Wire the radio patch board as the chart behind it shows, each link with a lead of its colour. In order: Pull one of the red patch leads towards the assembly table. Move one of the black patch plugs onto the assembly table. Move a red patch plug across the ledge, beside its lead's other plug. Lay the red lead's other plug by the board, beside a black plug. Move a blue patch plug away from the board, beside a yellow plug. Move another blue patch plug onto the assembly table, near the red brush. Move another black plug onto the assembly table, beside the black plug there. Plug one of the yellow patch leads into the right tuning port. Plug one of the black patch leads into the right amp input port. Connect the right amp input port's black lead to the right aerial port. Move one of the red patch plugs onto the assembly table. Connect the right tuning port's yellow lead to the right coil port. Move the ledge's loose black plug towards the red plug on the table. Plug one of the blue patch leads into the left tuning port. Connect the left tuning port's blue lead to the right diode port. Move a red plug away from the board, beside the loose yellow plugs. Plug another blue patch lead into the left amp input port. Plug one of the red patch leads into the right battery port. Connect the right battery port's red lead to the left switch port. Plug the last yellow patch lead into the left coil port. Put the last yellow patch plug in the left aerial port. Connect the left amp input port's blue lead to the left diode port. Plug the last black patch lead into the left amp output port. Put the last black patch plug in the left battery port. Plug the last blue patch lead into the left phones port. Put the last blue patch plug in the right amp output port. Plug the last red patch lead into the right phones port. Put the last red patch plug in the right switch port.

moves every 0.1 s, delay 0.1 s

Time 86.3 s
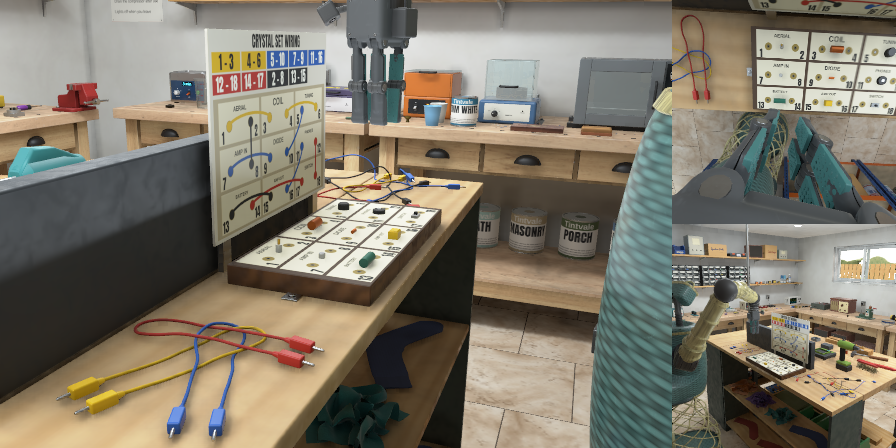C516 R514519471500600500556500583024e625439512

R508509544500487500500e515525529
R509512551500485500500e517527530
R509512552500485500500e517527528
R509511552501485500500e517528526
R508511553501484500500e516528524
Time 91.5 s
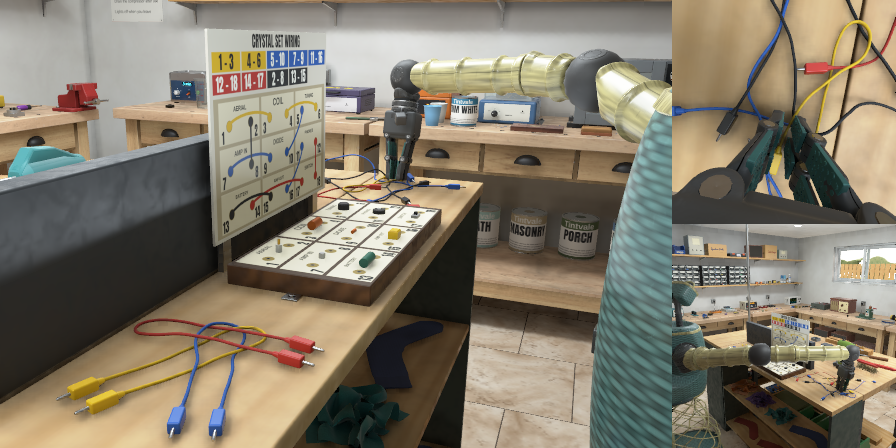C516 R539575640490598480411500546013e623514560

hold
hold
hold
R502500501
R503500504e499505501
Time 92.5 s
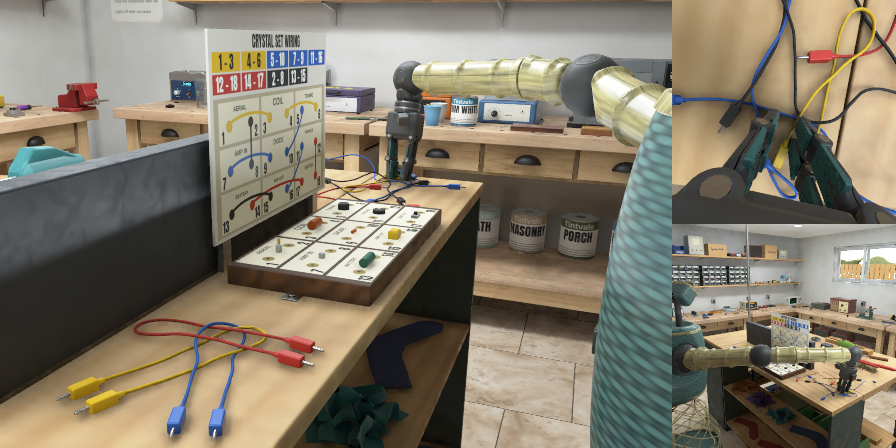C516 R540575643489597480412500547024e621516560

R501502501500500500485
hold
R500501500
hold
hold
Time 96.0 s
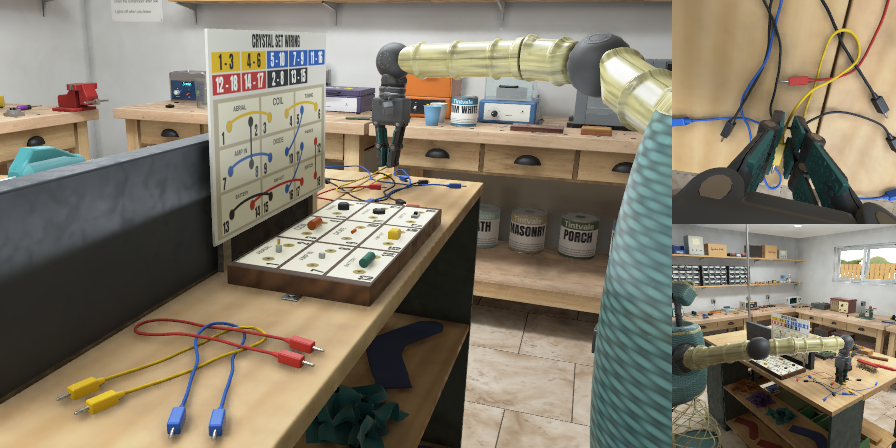C516 R533566636497600494411500546011e623506558

R492484498500500500494
R485471496500501500494
R480462494500502500500
R477460490499507501500
R476465487497513502500
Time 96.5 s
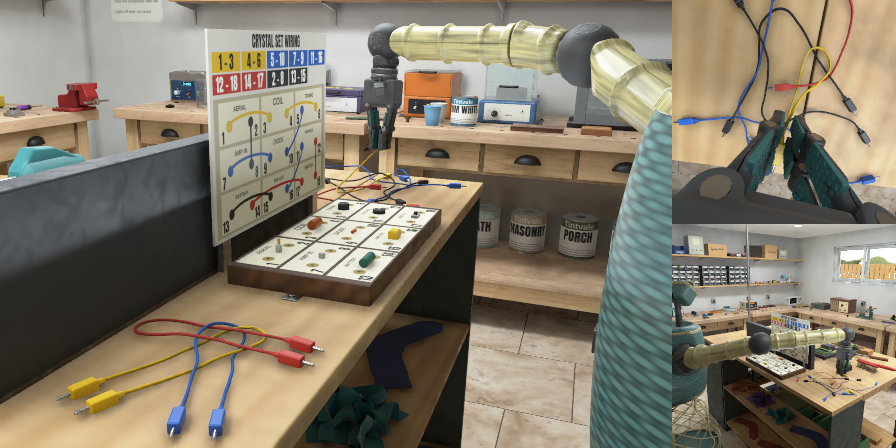C516 R525551634496600493414500551011e614500555

R476471484496520503500e488492495
R476476481496525504500e497492497
R476478479495528505500e503490496
R477478478496529505500e507488496
R480482476496529506500e516489498
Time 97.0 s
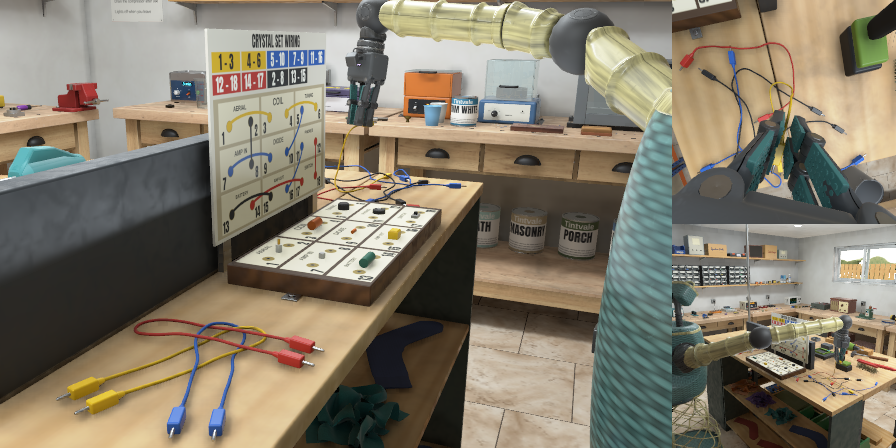C516 R514539625486598490441500581011e612496553

R485487475497529507500
R495494472498529507500
R503500469498529507500
R508505466499529508500e554495499
R511508466499529508500e553497497
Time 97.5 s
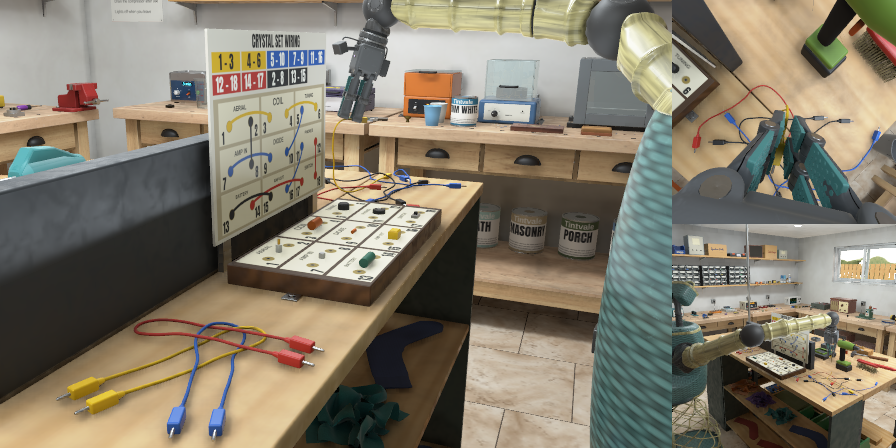C516 R510535611471596498491499600011e628489552

R511509466500529507500e547496494
R511508466501529507500e539494493
R511508465502529506500e535491491
R511507465502529506500
R511508465503529506500
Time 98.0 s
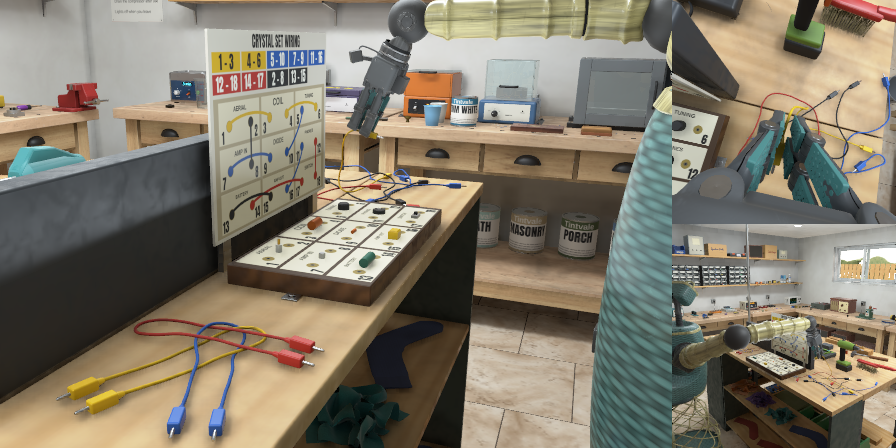C516 R516540593462591519544499590011e651486549

R510509466503529505500e513482487
R510511469504529505500e503481488
R508515474505529504506e492478489
R505522481505530503500e479477491
R502529487505530503500e467479493
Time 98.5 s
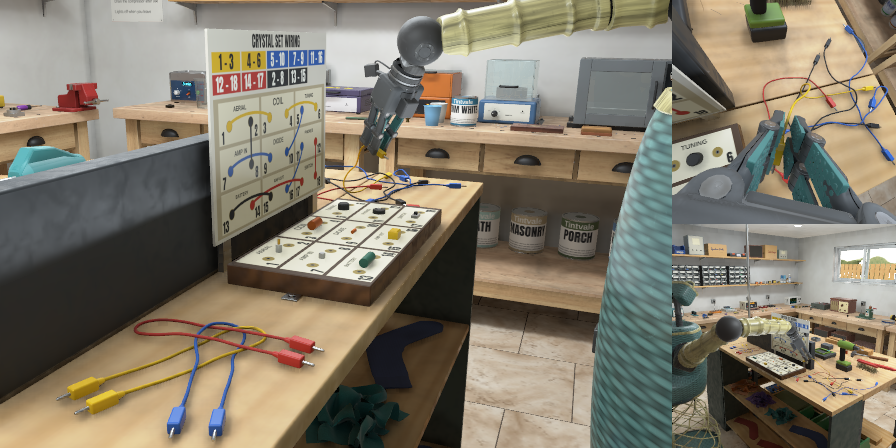C516 R521547577471584545583500555011e657476542

R500534491506529502500e459482495
R500534492506527501500
R500530492505521501500
R501525492504515501500
R502516492501508501500
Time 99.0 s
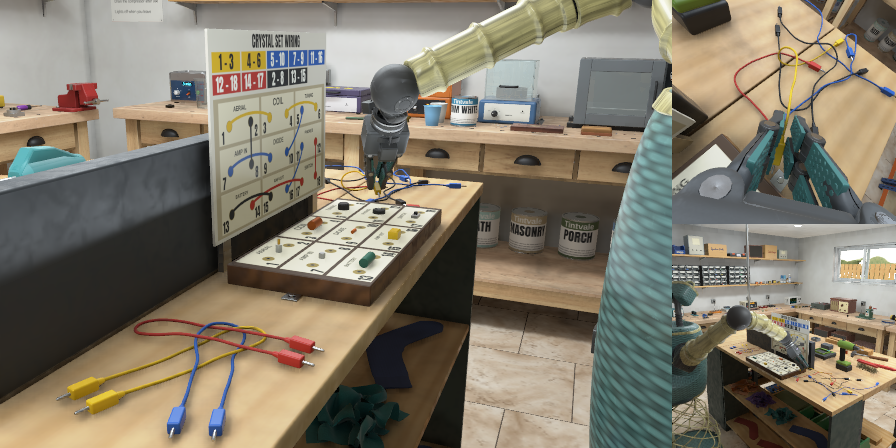C516 R522565572494578563600500509011e633467539

R500507492499503500500
R500499491497501500500e501502501
R500494491495500500500
R500492490492500500500
R500491488490500499500
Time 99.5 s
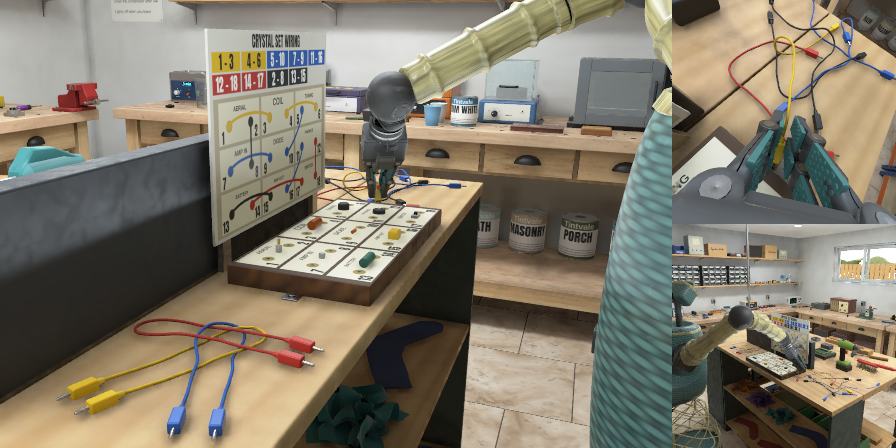C516 R522566569496581559600500507012e633467539

R499491489489500499500
R499492490488500500500
R500494490488500500500
R500495491490500500500
R500495492493500500500
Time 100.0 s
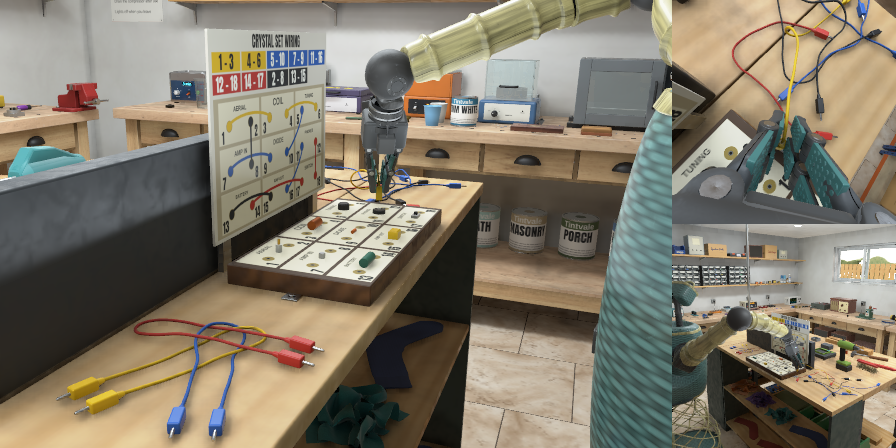C516 R522562564497590543600500507012e636469540

R499492495495499500490
R498484497497497500500e506502501
R494477498499494500500e506499500
R486472495500487500500e503497498
R478473491500480500500e499497498
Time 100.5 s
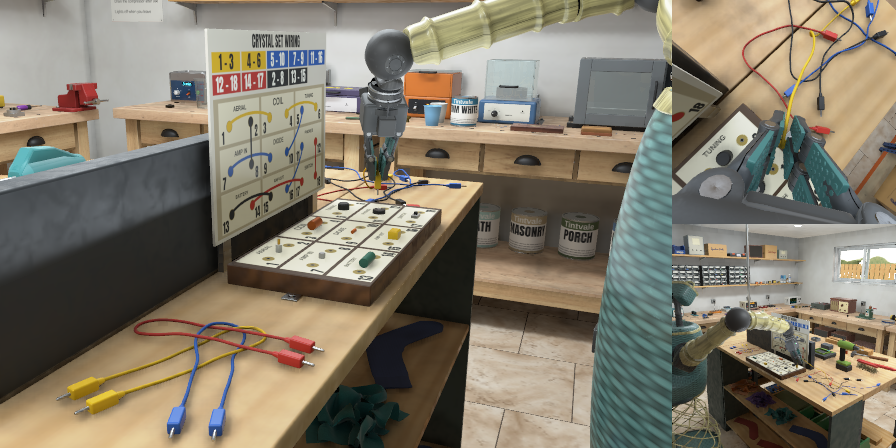C516 R520553562494593537599500517011e639469540

R472486487500476500500e494502501
R470501486500475500500e490507506
R477515489500478500500
R486519494500484501500
R494516497500492501500
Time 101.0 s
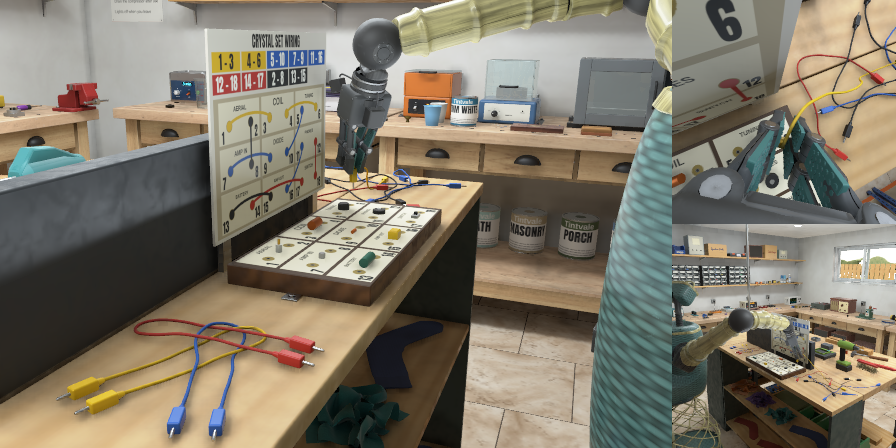C516 R507554556480593532584499554011e635472542

R498510498
R499505499500499500500
hold
hold
hold
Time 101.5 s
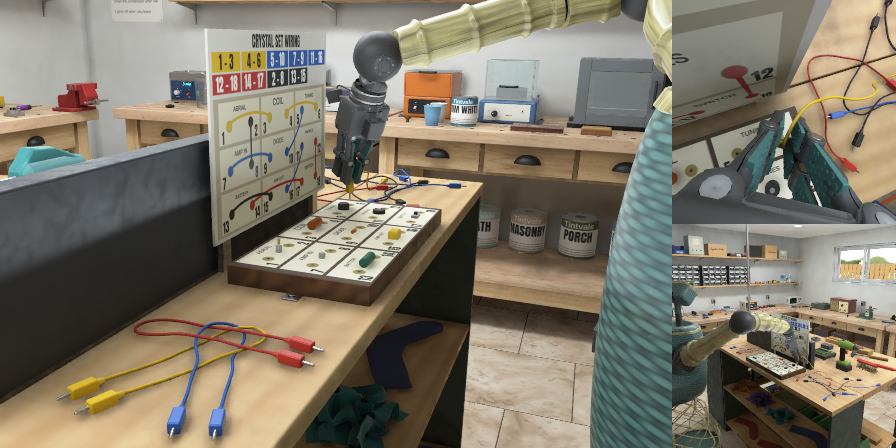C516 R507557556479593531583500556011e635473543

hold
hold
hold
R501502499499500502500
R502505499497500503500
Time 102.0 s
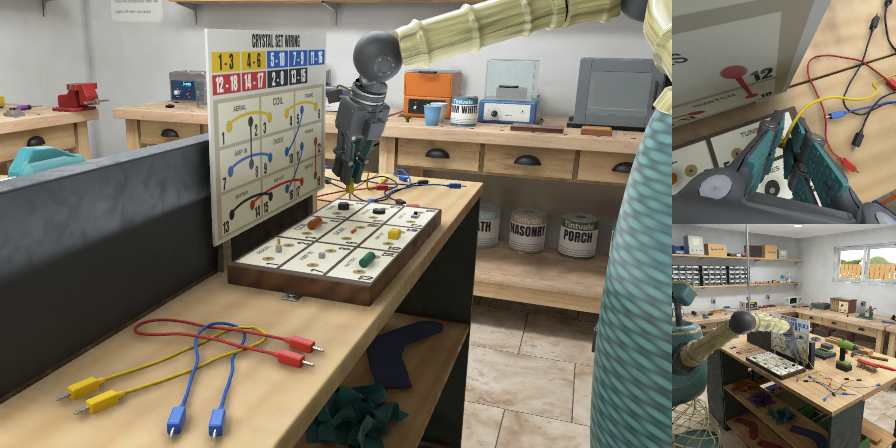C516 R507557556479593531583500556011e635473543

R502505500
R500504500499500501500
R499504499
R500504499
hold
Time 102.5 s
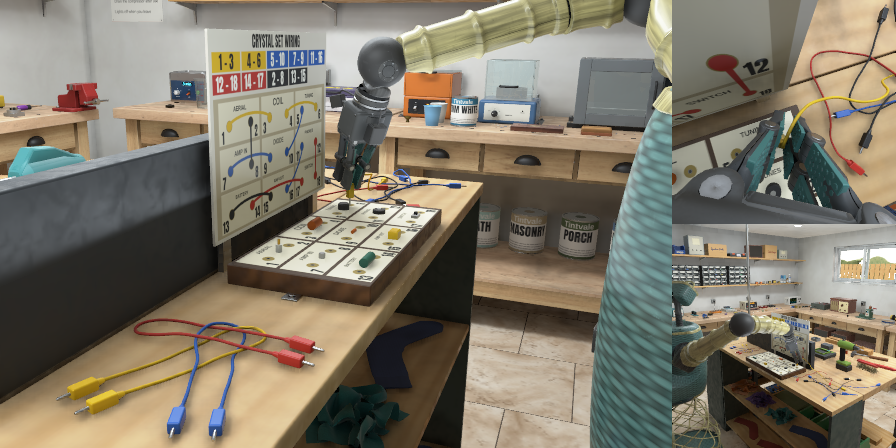C516 R507559556476593528583504556011e637475544

R500501500
hold
R500500499
hold
hold
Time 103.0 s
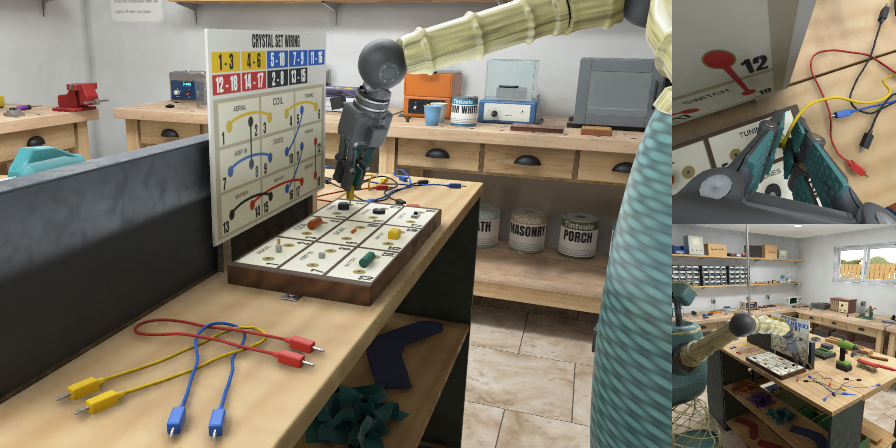C516 R507560556476593528583504556011e637475545

R500503500e500505502
R500507500
R500509500
R500510500
R499512501
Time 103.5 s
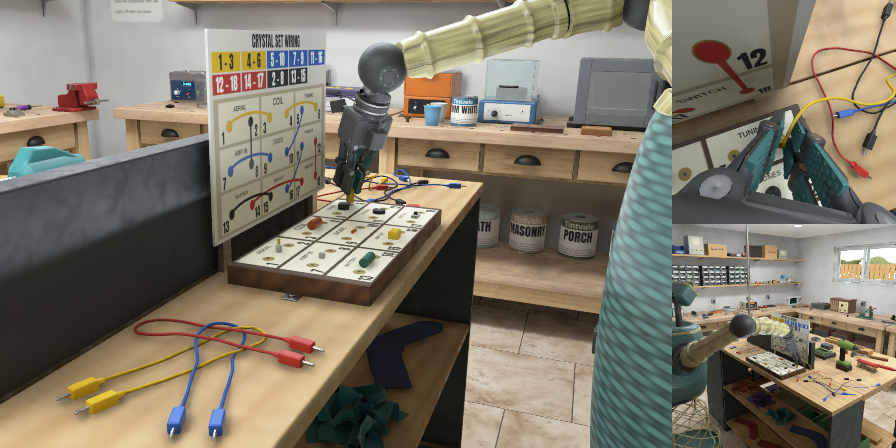C516 R507562556476593529583504556011e637477545

R499514501
R499511501
hold
R500505500
R500501500
R501499499
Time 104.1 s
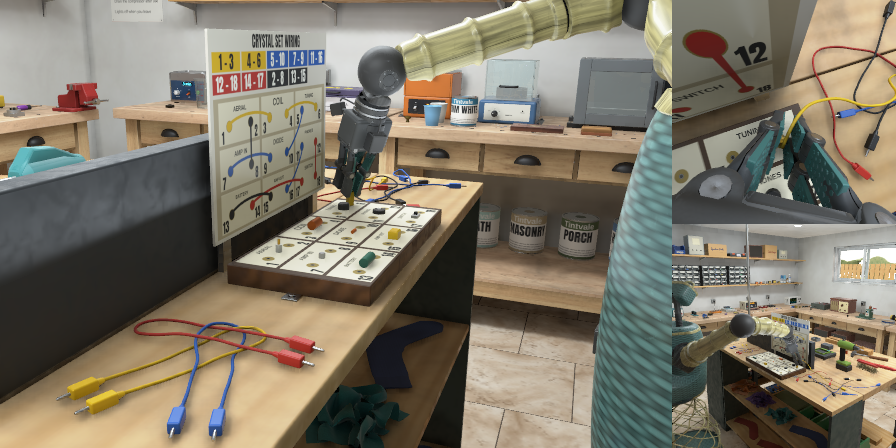C516 R507563556476593529583504556011e636477545

R500498499
hold
hold
R500498499500500500513
hold
hold
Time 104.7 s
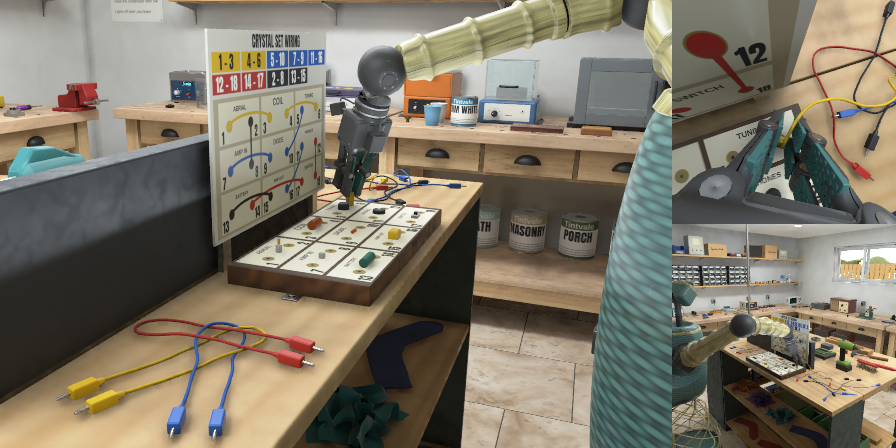C516 R507563556476593528583504556020e636476545

hold
R500498500
R501494498500501499500
R503487495500501498500e501495498
R506480490500501496500e502492496
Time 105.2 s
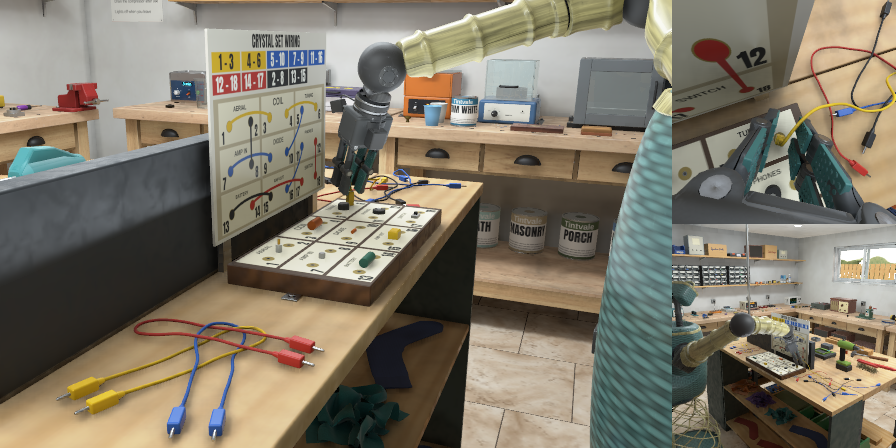C516 R508561555477593528583503555024e636476544

R510475484497501495500e504490494
R514473477494500494500e507490493
R515470475491500493500e507491493
R513467479490500493500e505492494
R508470485491500494500e502494496
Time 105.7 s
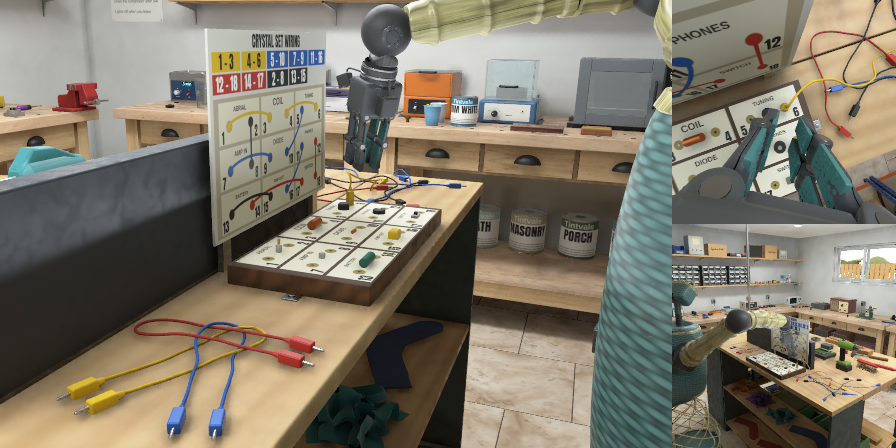C516 R514547545487597520584500555024e640471542

R504477492494500496500
R501486497496500497500
R500494498
hold
hold
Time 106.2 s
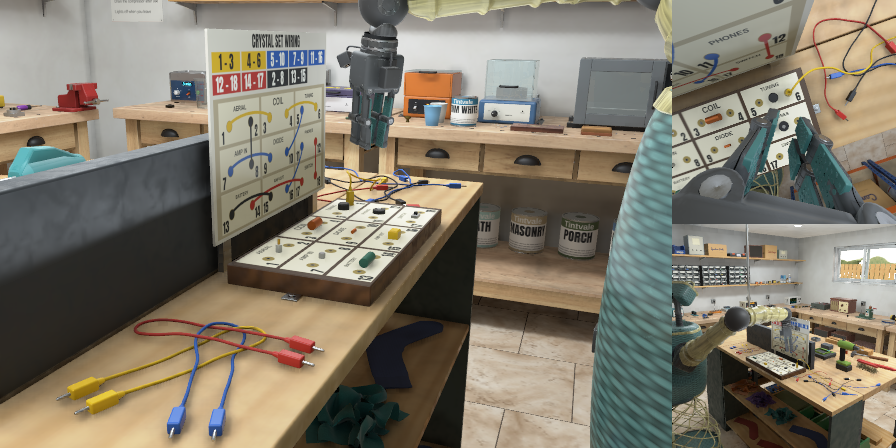C516 R516538542493599512584500555024e640469540

hold
hold
R500500500
hold
R500501500
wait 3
R502501505500501500500
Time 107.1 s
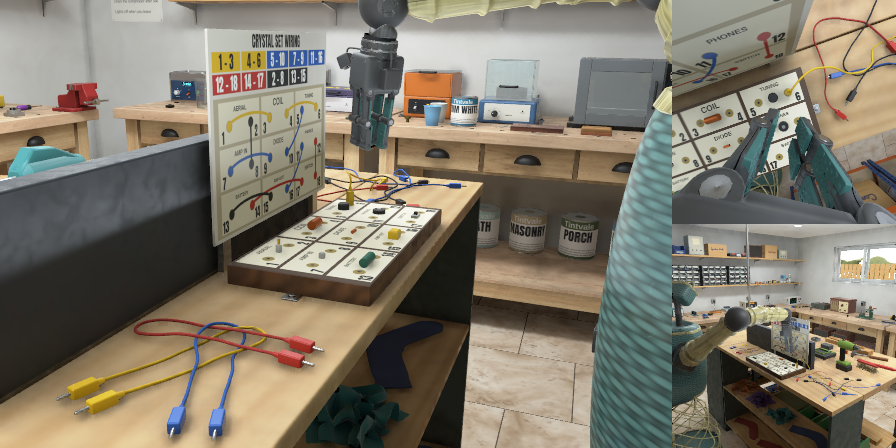C516 R516539542493599512584500555024e640469540

R504502511
R508505520499502499500
R512508529498503499500e509514508
R516511538498504499500e512518510
R519513544498504498500e512517509
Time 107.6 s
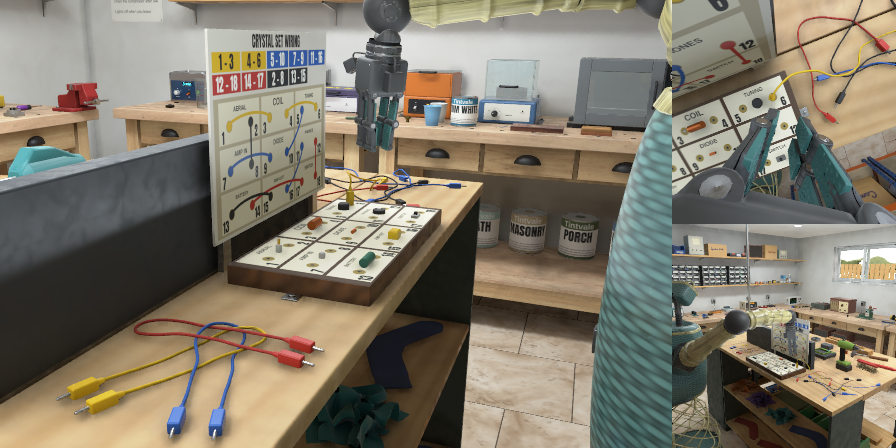C516 R520541553494599510586500551024e642472542

R519513546497504498500e510517509
R518514545497504499500e508516508
R518517543498504499500e507516508
R516519539498504498500e504516508
R513524533498505498500
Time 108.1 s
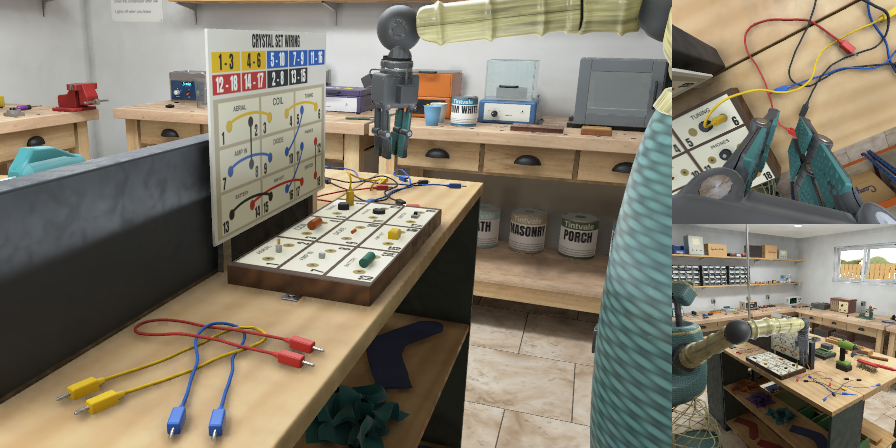C516 R530549577497600504589500545024e648481547

R510529525498505499500
R507530516498504499500
R504527510499503499500
R502520506499502499500
R501512502e500507503
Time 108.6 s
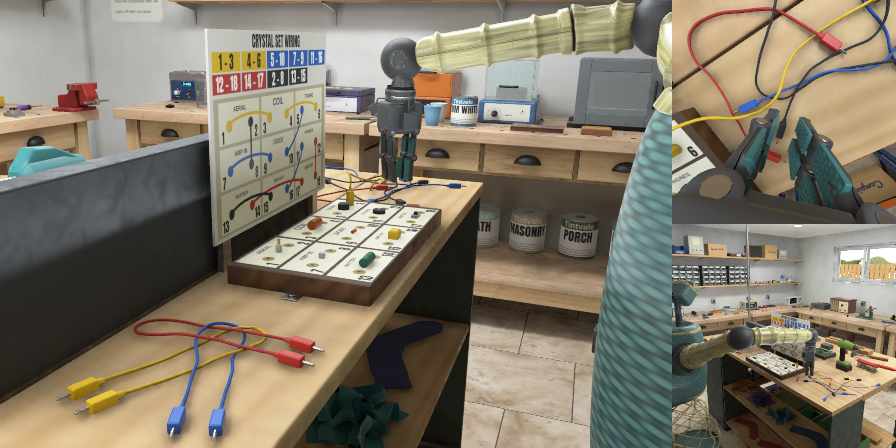C516 R534565588500600500592500538024e647488550

R501505500
hold
hold
hold
hold
R500502500
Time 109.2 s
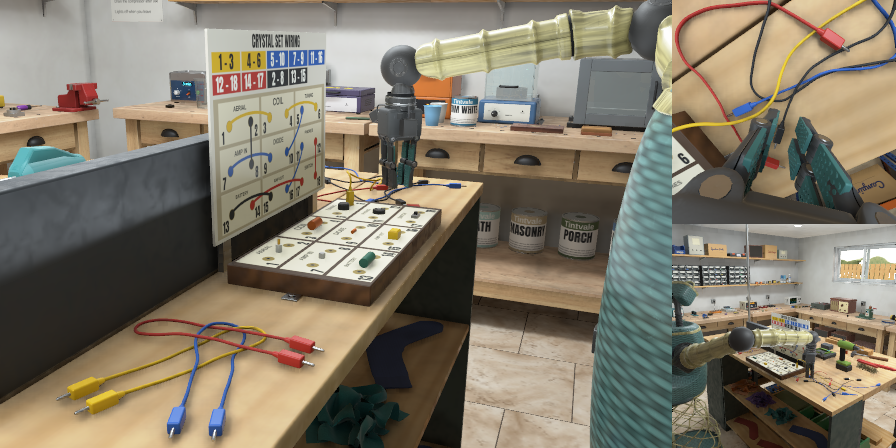C516 R534567589500600500593500538024e647490551

R499505499
R499510499
R499514499
R499516499
R499515499
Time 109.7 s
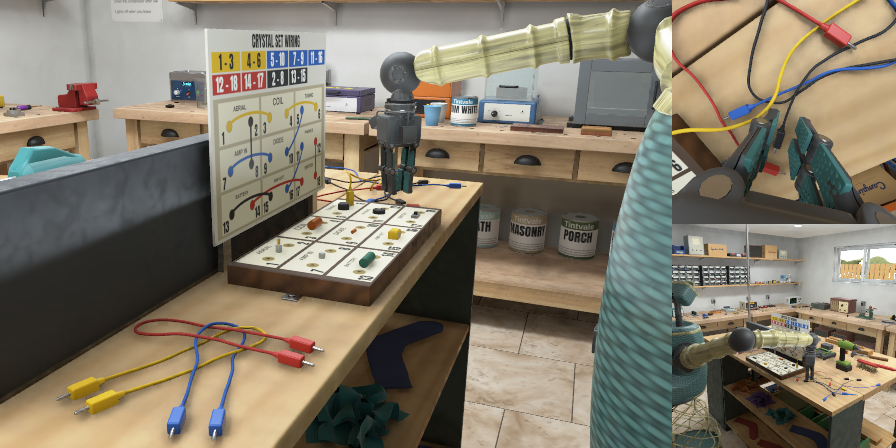C516 R534571589500600500593500538024e646491552

R500511499
R500507499
hold
hold
R500500500500500500485
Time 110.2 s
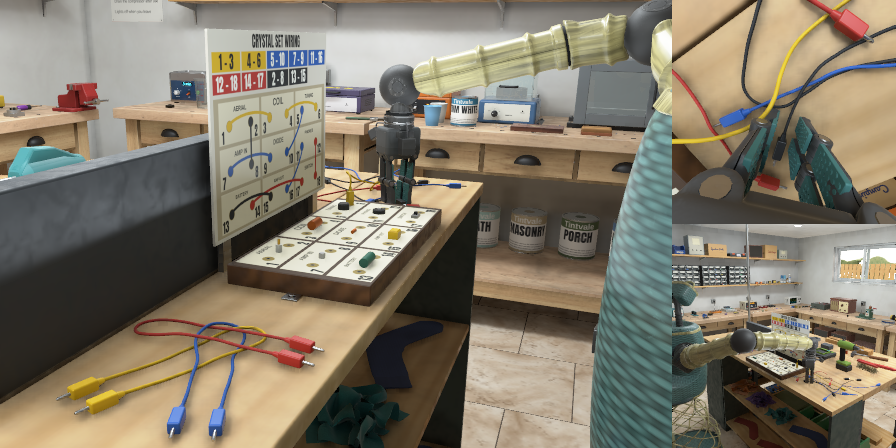C516 R534576588500600500593500538024e645492552

hold
hold
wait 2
R500500499500500500497
Re501503501
hold
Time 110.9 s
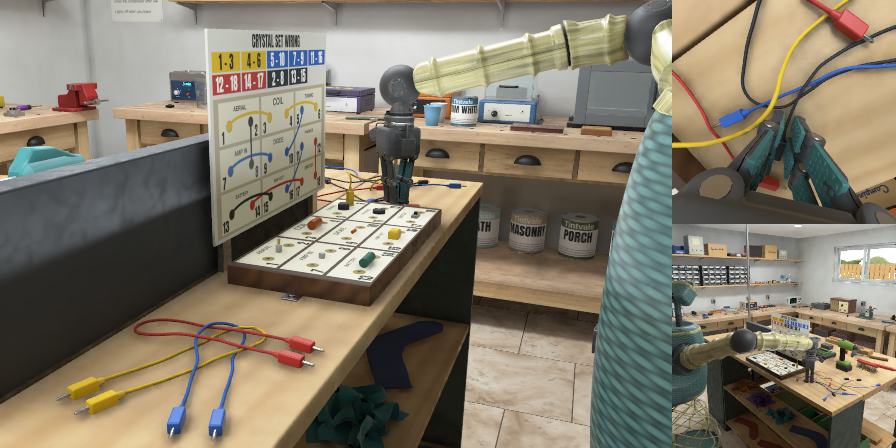C516 R534577589500600500593500538011e645492552

hold
R500492500500500500494
R501482501501500500494
R503467503501500500494e507492496
R505455504501501500500e509489494
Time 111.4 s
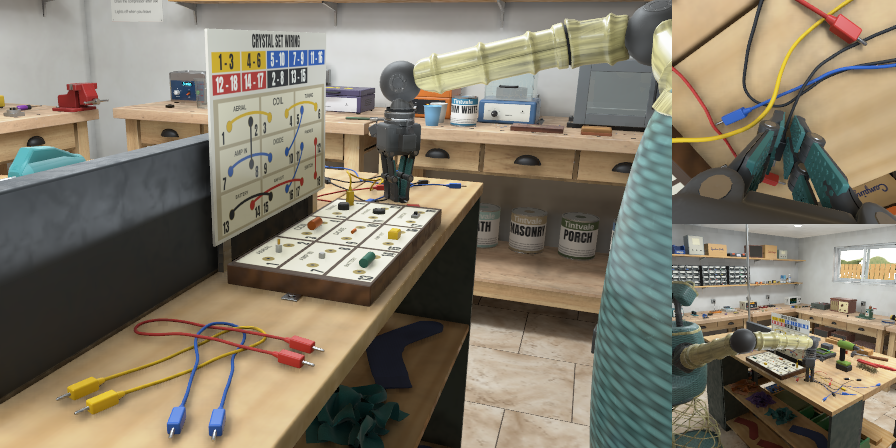C516 R534573589500600500593500538011e646491552

R507448507502501501500e510486492
R508447508503502501500e510485491
R509446510504502501500e509485491
R509446511505502501500e508484491
R509447511505502501500e506485491
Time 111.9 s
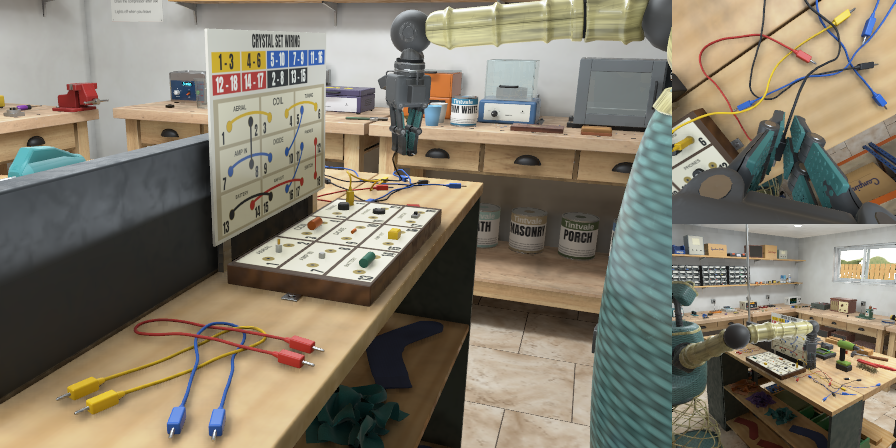C516 R538547593498600504593501535011e652485548

R509446510504503501500e505484490
R509447510504503501500e503484490
R509447510505502501500e502484490
R509446509505502501500e500483490
R508445507505503501500e499482489
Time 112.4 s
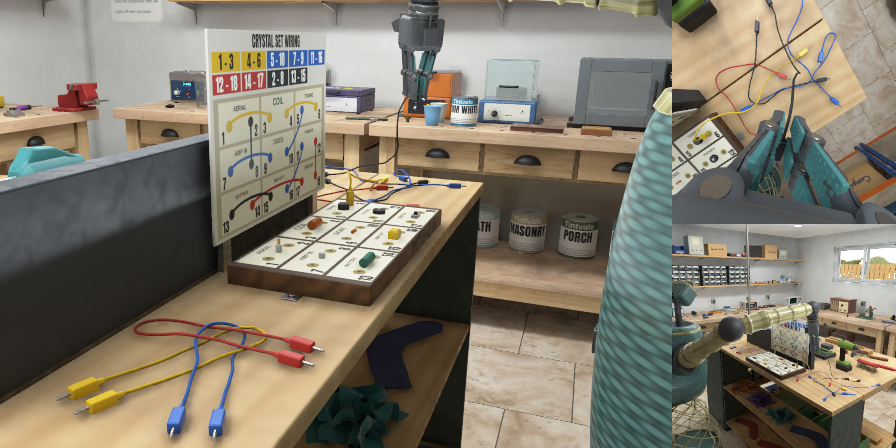C516 R543518599495599512595501531011e655476543

R508445504505503501500e498482489
R508446503505502501500e497482488
R509446503505502500500e496481487
R509446502505503500500e495481487
R508447501505503501500e494481487
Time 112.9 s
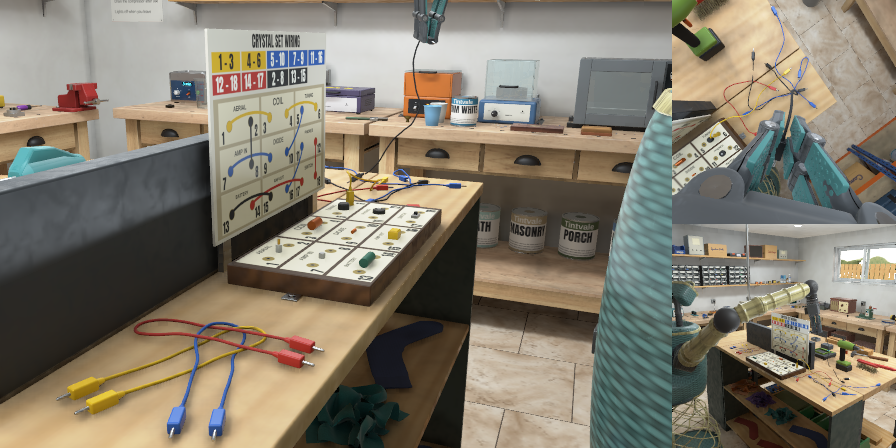C516 R549486603494597522596500527011e653465535

R508452499505502501500e496483488
R507471493505502501500
R505495487505503501500
R503521483505503501500
R500539480504502501500
